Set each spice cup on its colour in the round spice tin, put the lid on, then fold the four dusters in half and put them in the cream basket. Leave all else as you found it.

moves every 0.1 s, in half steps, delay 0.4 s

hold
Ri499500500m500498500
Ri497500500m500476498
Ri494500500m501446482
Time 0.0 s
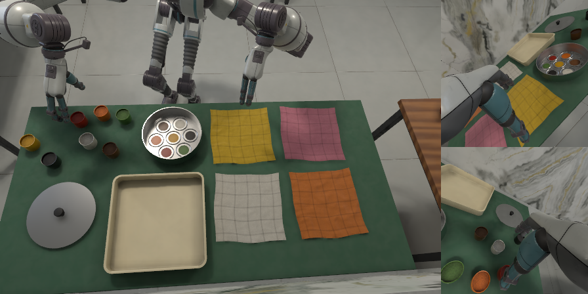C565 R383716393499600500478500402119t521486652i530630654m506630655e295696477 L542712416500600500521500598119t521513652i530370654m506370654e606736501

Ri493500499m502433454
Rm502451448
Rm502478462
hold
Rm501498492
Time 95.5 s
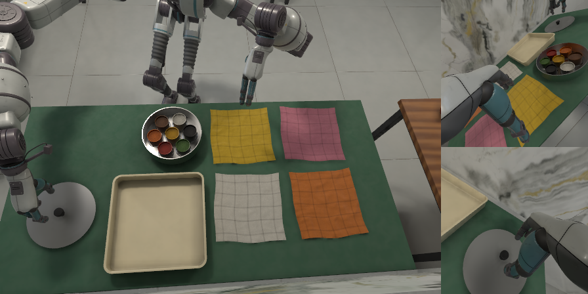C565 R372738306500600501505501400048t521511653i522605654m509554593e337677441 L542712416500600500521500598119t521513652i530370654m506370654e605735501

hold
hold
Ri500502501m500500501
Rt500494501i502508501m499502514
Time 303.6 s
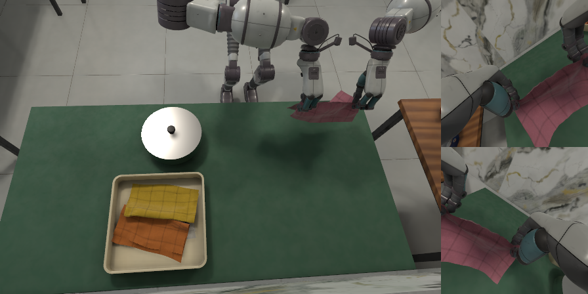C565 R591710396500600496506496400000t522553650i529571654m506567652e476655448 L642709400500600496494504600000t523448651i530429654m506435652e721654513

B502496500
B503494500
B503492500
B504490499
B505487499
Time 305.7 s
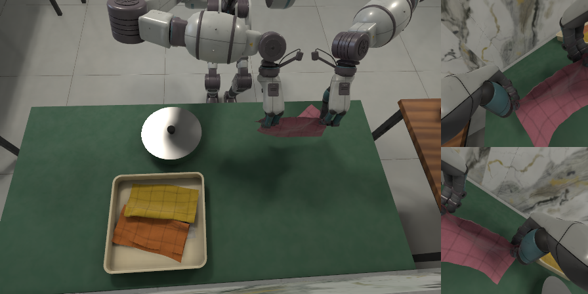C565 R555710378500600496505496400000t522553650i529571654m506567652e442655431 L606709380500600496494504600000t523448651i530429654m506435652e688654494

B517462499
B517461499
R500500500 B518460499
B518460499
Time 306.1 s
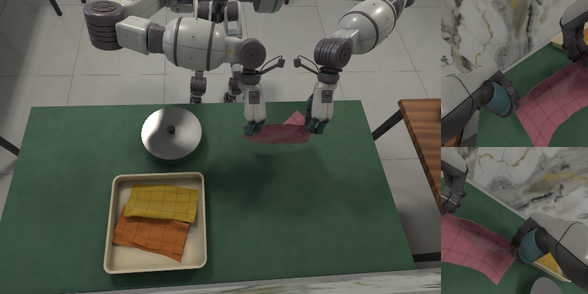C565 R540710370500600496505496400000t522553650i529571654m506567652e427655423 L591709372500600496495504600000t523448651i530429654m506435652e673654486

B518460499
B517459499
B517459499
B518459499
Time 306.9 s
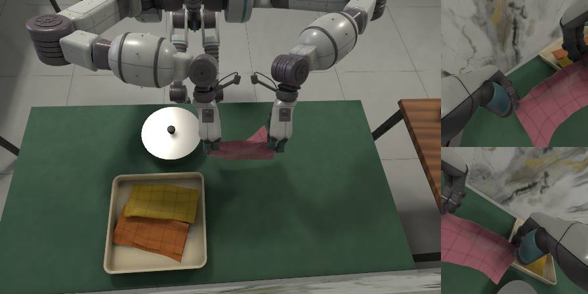C565 R505710352500600496504496400000t522553650i529571654m506567652e392655406 L556708355500600496495504600000t523448651i530429654m506435652e639654468

B517461499
B517462499
B516463499
B516464499
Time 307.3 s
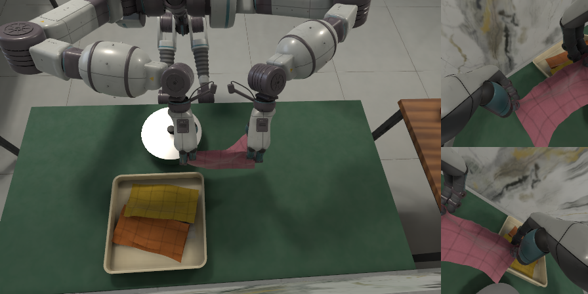C565 R487710343500600496504496400000t522553650i529571654m506567652e375655398 L539709345500600496495504600000t523448651i530429654m506435652e621654458

B515465499
B515466499
B514467499
B514469499
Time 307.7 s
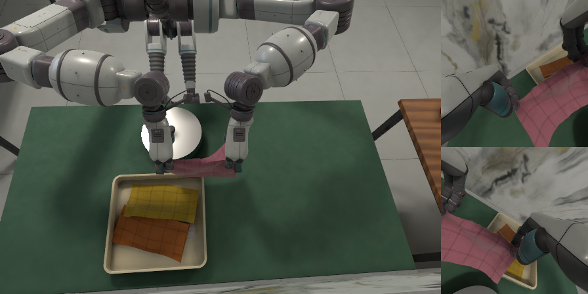C565 R471710335500600496503496400000t522553650i529571654m506567652e358655390 L522709337500600496496504600000t523448651i530429654m506435652e605654450

B513470499
B512472499
B512473500
B511475500
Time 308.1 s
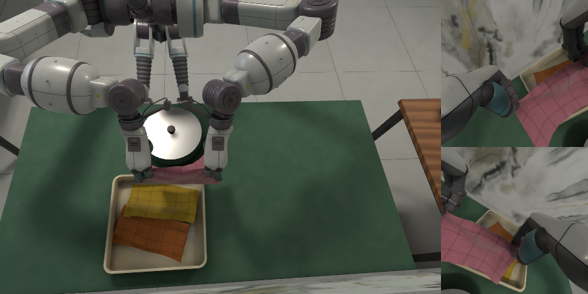C565 R456710328500600496503496400000t522553650i529571654m506567652e344655383 L507709330500600496496504600000t523448651i530429654m506435652e590654442

B510477499
B509479499
B509481499
B508483500
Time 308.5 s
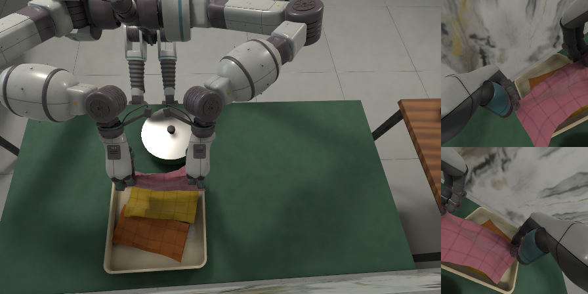C565 R444710322500600496503496400000t522553650i529571654m506567652e331655377 L495708324500600496496504600000t523448651i530429654m506435652e578654435

B507485500
B505486500
B504488499
B504491499
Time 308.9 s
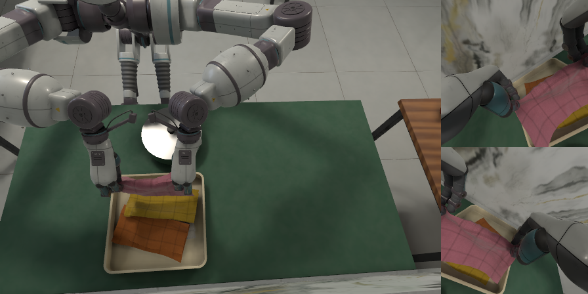C565 R436710318500600496503496400000t522553650i529571654m506567652e322655372 L487708319500600496496504600000t523448651i530429654m506435652e569654430

B503494500
B502496500
B501497500
hold
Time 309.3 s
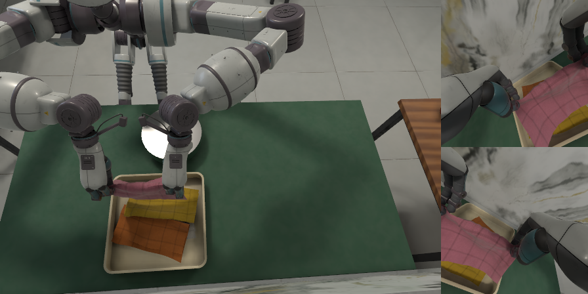C565 R429710315500600496503496400000t522553650i529571654m506567652e316655370 L480708316500600496497504600000t523448651i530429654m506435652e563654427

hold
hold
hold
hold
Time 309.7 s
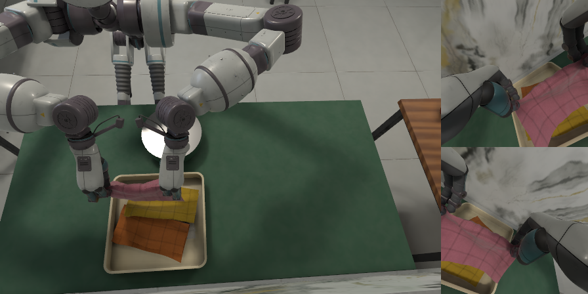C565 R428710314500600496503496400000t522553650i529571654m506567652e314655369 L479709315500600496497504600000t523448651i530429654m506435652e561654426

hold
hold
hold
R504502495 L504502495
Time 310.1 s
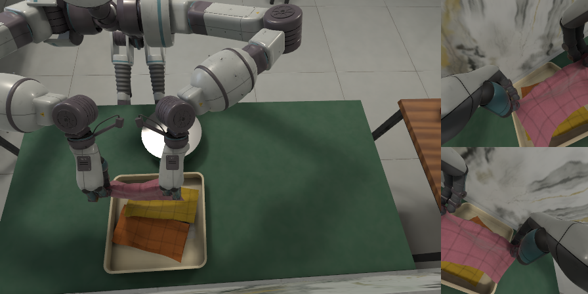C565 R428710314500600496503496400000t522553650i529571654m506567652e313655369 L479709315500600496497504600000t523448651i530429654m506435652e561654426

R508504489503500500500 L507504490503500500500
R516506479506498499500 L515508484506498499500
R522508471507496500500 L521510476507498500500
R523510467507496500500 L526510469509498502500
R527512465508498499500 L527512468510498500500
R524512465508498499500e532510487 L524514468508496499500
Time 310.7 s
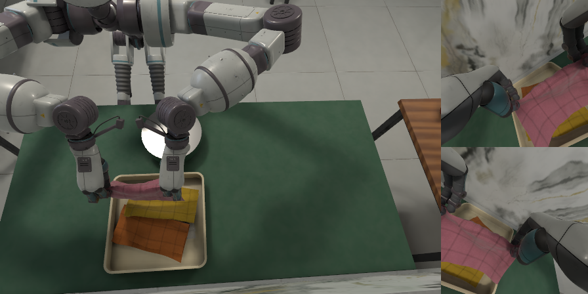C565 R428710313500600497503497400000t522553650i529571654m506567652e314656368 L479709315500600497497503600000t523448651i530429654m506435652e560654426

R521516469509498502500e531510489 L519516472507496500500
R515522474507498500500e526512489 L514520475507498500500
R509528479507498500500e513516492 L509528479507500500500
R503528480506500499500e510518493 L503530482507500500500
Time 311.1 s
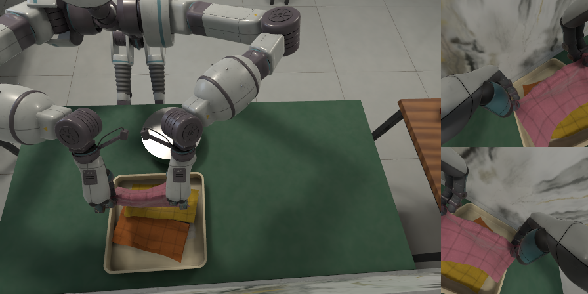C565 R433712306500600503505503400000t522553650i529571654m506567652e321658365 L484711309500600503495497600000t523448651i530429654m506435652e558653422

R501534483507500500500e508522493 L502534484507500500500
R501532483506500499500e510518493 L501530483506500499500
R502530484506500499500 L501530483506500499500
R502526481506500499500 L502528484506500499500
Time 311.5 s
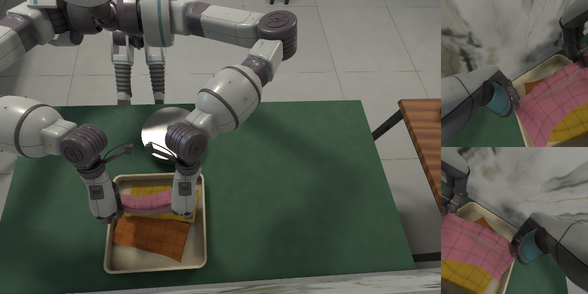C565 R437717301499600510506510401000t522553650i529571654m506567652e327661363 L487716304499600509494491599000t523448651i530429654m506435652e556654418

R502522481506500499500 L502522481504500501500
R502520481504500501500 L502520481504500501500
R502520481504500501500 L503518480504500501500
R502516481 L502518481504500501500
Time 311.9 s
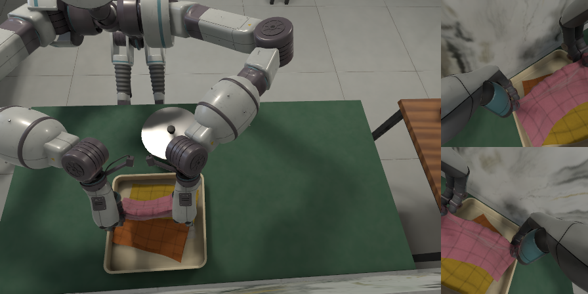C565 R437724297499599515506515401000t522553650i529571654m506567652e329665361 L488723300499599515494485599000t523448651i530429654m506435652e553656413

R501516483503500500500 L501516483
R501512488 L500510487
R500506493 L500506493501500498500
R500500497500500500500
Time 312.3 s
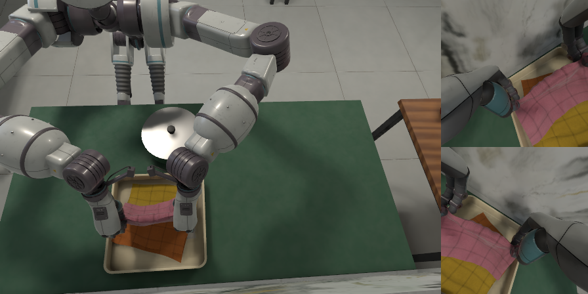C565 R437729293499598519506519402000t522553650i529571654m506567652e332669360 L488727296499598519494481598000t523448651i530429654m506435652e550657409

hold
hold
hold
hold
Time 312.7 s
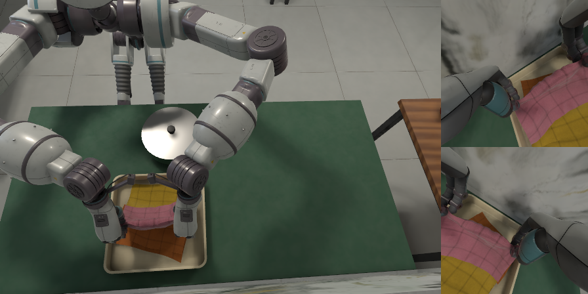C565 R437731290499598520506520402000t522553650i529571654m506567652e333671359 L488730294499598520494480598000t523448651i530429654m506435652e548658406

hold
R501502496 L501502496502500501500
R502502491502500501500 L502502491
R502506484e514498498 L499506484502500501500
R501506478503500500500e514500498 L499506479502500501500e487508480
R501506476503500500500 L501506476503500500500
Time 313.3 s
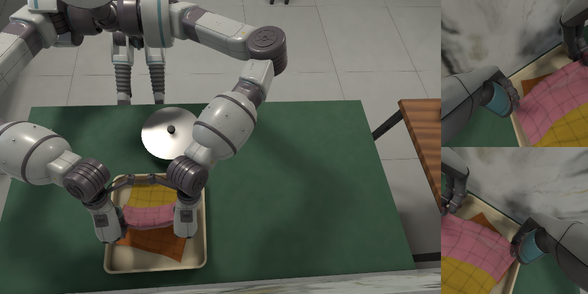C565 R437731290499598520506520402000t522553650i529570654m506567652e333671359 L488730293499598521494479598000t523448651i530429654m506435652e548658406

R499512474504500501500 L504512475504500501500
R502506474503500500500 L501506473
R501508476503500500500 L501508476503500500500
R501510478503500500500 L501510478503500500500
